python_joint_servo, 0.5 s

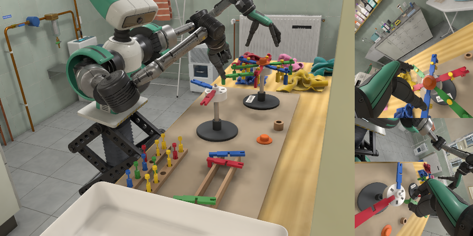R joints 105 40 -68 91 121 -83 -69, 499 -55 241, 30 17 -94, -50 87 0, 3, tips 15 34 124, 17 58 125, 7 45 62, -10 42 56, -22 42 51. L joints 117 59 -76 100 75 -92 48, 562 275 266, 0 -1 -100, -98 -18 0, 96, tips 15 12 123, 21 -106 124, 4 -106 125, -13 -107 122, -28 -104 102. Torso joints 194. Base. Camera 851 -1135 640, -40 80 -44, 91 42 -7
right.servo_j([1.841, 0.706, -1.184, 1.594, 2.120, -1.446, -1.211])
right.gripper.move(0.003)
right.move_thumb(0.015, 0.034, 0.124)
right.move_index(0.017, 0.058, 0.125)
right.move_middle(0.007, 0.045, 0.062)
right.move_ring(-0.010, 0.042, 0.056)
right.move_little(-0.022, 0.042, 0.051)
left.servo_j([2.047, 1.035, -1.333, 1.742, 1.306, -1.599, 0.837])
left.gripper.move(0.096)
left.move_thumb(0.015, 0.012, 0.123)
left.move_index(0.021, -0.106, 0.124)
left.move_middle(0.004, -0.106, 0.125)
left.move_ring(-0.013, -0.107, 0.122)
left.move_little(-0.028, -0.104, 0.102)
torso.move(0.194)
base.move(0.000, 0.000, 0.000)

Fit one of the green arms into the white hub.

right.servo_j([1.817, 0.716, -1.193, 1.648, 2.116, -1.402, -1.210])
right.gripper.move(0.000)
right.move_thumb(0.016, 0.043, 0.120)
right.move_index(0.017, 0.049, 0.122)
right.move_ring(-0.011, 0.042, 0.056)
right.move_little(-0.021, 0.042, 0.051)
left.servo_j([2.051, 1.035, -1.331, 1.741, 1.308, -1.603, 0.836])
torso.move(0.192)
